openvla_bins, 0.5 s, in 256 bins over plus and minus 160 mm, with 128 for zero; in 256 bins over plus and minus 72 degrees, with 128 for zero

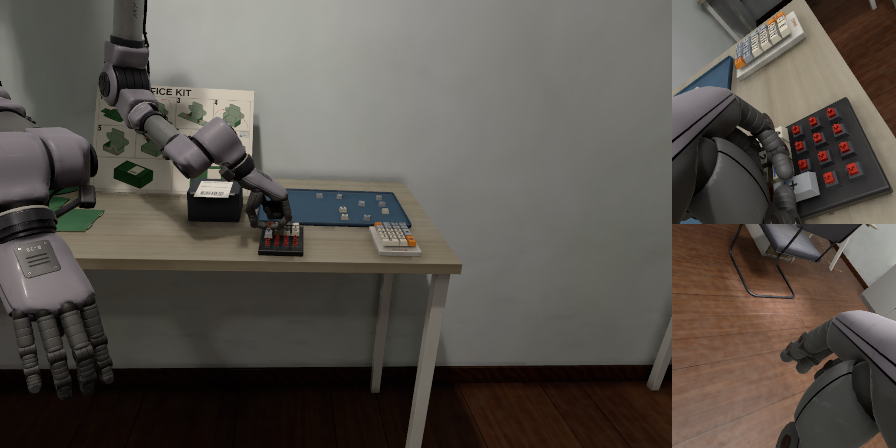R -297 146 568, -6 92 38, 70 31 -64, 96, tips 15 -12 123, 26 105 124, 5 106 125, -16 106 122, -40 102 103. L -145 12 1087, -6 93 37, -96 5 -28, 0, tips 15 -35 109, 21 -54 110, 5 -43 74, -11 -40 66, -27 -38 59. Base. Camera 460, 6 -92 -38

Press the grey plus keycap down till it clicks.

128 128 128 128 128 128 255 128 128 128 128 128 128 128 128 128 128 128 128 128 128 128 127 138 132 128 128 128 0 128 125 127 128 130 127 128 128 128 128 128 128 128 128 128 128 128 128
